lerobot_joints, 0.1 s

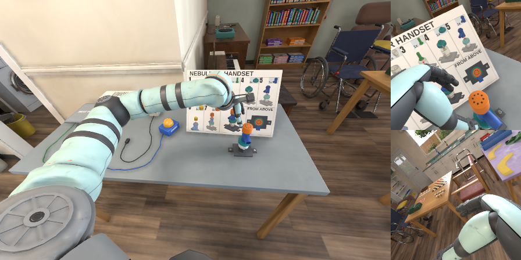R joints -49 91 90 144 -148 93 -42, 385 -387 410, 93 27 -23, 21 -94 -28, 81, tips 13 -10 103, 18 89 104, 3 90 105. L joints 74 59 -53 108 79 -85 114, 573 130 189, 10 -40 -91, -96 -27 1, 62, tips 13 -2 104, 18 -77 105, 4 -76 105. Torso joints 242. Base. Head 30 36. Camera 135 43 533, 61 40 -68, 50 -86 -6
{"right_j1.pos": -49.3, "right_j2.pos": 91.1, "right_j3.pos": 90.3, "right_j4.pos": 143.9, "right_j5.pos": -148.2, "right_j6.pos": 92.8, "right_j7.pos": -42.4, "right_grip.pos": 100, "right_thumb_x.pos": 12.6, "right_thumb_y.pos": -10.3, "right_thumb_z.pos": 103.3, "right_index_x.pos": 17.8, "right_index_y.pos": 89.0, "right_index_z.pos": 104.3, "right_middle_x.pos": 3.4, "right_middle_y.pos": 89.6, "right_middle_z.pos": 105.3, "left_j1.pos": 73.7, "left_j2.pos": 58.7, "left_j3.pos": -53.5, "left_j4.pos": 108.1, "left_j5.pos": 78.9, "left_j6.pos": -84.9, "left_j7.pos": 114.3, "left_grip.pos": 77, "left_thumb_x.pos": 12.9, "left_thumb_y.pos": -1.6, "left_thumb_z.pos": 104.0, "left_index_x.pos": 18.2, "left_index_y.pos": -76.9, "left_index_z.pos": 105.2, "left_middle_x.pos": 3.6, "left_middle_y.pos": -76.2, "left_middle_z.pos": 105.1, "t1.pos": 242.2, "forward.pos": 0.0, "left.pos": 0.0, "turn_left.pos": 0.0, "pan.pos": 30.1, "tilt.pos": 36.5}

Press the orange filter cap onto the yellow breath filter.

{"right_j1.pos": -49.4, "right_j2.pos": 91.2, "right_j3.pos": 90.2, "right_j4.pos": 143.9, "right_j5.pos": -148.2, "right_j6.pos": 92.8, "right_j7.pos": -42.3, "right_grip.pos": 100, "right_thumb_x.pos": 12.6, "right_thumb_y.pos": -10.3, "right_thumb_z.pos": 103.3, "right_index_x.pos": 17.8, "right_index_y.pos": 89.0, "right_index_z.pos": 104.3, "right_middle_x.pos": 3.4, "right_middle_y.pos": 89.6, "right_middle_z.pos": 105.3, "left_j1.pos": 73.6, "left_j2.pos": 63.4, "left_j3.pos": -51.9, "left_j4.pos": 114.6, "left_j5.pos": 81.2, "left_j6.pos": -86.3, "left_j7.pos": 117.4, "left_grip.pos": 78, "left_thumb_x.pos": 13.0, "left_thumb_y.pos": -1.4, "left_thumb_z.pos": 104.0, "left_index_x.pos": 18.4, "left_index_y.pos": -77.2, "left_index_z.pos": 104.9, "left_middle_x.pos": 3.7, "left_middle_y.pos": -76.2, "left_middle_z.pos": 105.0, "t1.pos": 242.2, "forward.pos": 0.0, "left.pos": 0.0, "turn_left.pos": 0.0, "pan.pos": 30.1, "tilt.pos": 36.5}
